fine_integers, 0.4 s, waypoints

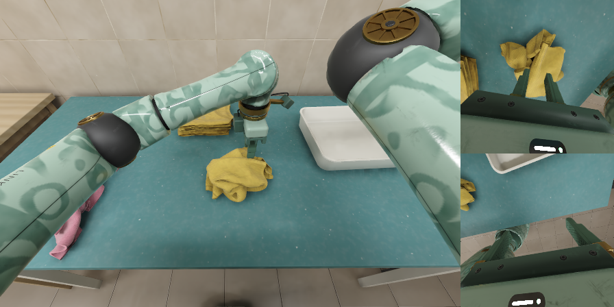R 383 -422 318, 0 0 -100, 0 -100 0, 110. L 529 -55 121, 0 -1 -100, -100 -9 0, 31. Base. Head 0 49. Camera 187 0 491, 66 0 -75, 0 -100 0
38306,-42160,31841,31415,-2,-8,11000,52924,-5464,12140,23152,-21103,65,3110,0,0,0,-7,8508

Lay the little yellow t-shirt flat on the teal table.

38297,-42191,31826,31418,-1,0,11000,52127,-10211,9103,21365,-23010,110,3110,-3,-19,0,-19,8513
